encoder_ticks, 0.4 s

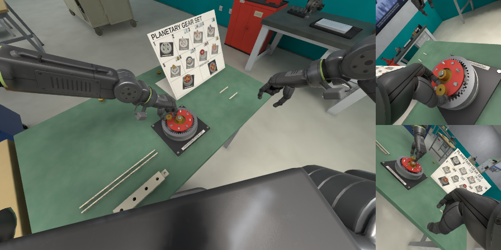R joints 124 106 -103 133 101 -74 -6, 352 -340 182, 1 0 -100, 82 58 1, 25, tips 12 13 105, 12 66 106, 5 36 62, -9 33 55, -18 33 50. L joints 118 26 -128 115 107 -22 -3, 431 -9 83, 0 1 -100, -22 98 1, 16, tips 13 -19 105, 13 -57 105, 6 -37 53, -9 -35 47, -18 -35 43. Torso joints 649. Base. Head -13 57. Camera 121 -16 486, 53 -12 -84, -22 -98 0
3464,3255,876,3560,3195,1209,1981,25,12,13,105,12,66,106,5,36,62,-9,33,55,-18,33,50,3392,2346,589,3354,3269,1801,2009,16,13,-19,105,13,-57,105,6,-37,53,-9,-35,47,-18,-35,43,649,0,0,2048,1906,2696

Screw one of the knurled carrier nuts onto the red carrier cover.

3464,3254,877,3560,3196,1208,1982,25,13,13,105,12,66,106,5,37,62,-9,33,55,-18,33,50,3528,2237,440,3405,2949,1950,2539,15,13,-20,104,13,-57,105,6,-37,53,-9,-36,47,-18,-34,44,648,0,0,2048,1908,2695
